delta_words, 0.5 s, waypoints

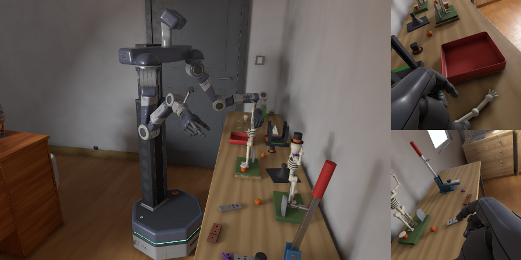R 49 416 1100, 80 55 -22, -27 -1 -96, 52, tips 15 1 124, 15 92 125, 6 43 74, -10 41 66, -21 39 60. L 378 611 1683, -34 94 1, 4 0 100, 26, tips 15 -18 124, 15 -75 125, 6 -44 75, -10 -40 66, -21 -39 59. Base. Camera 648, 0 35 94, 100 -1 0

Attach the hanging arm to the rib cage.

R right 0 open 1t500500500i500500500m500500499r500500500l500500500 L right 33 up 19 away 23 tipaway 0t500499500m500500500r499500500l500500500
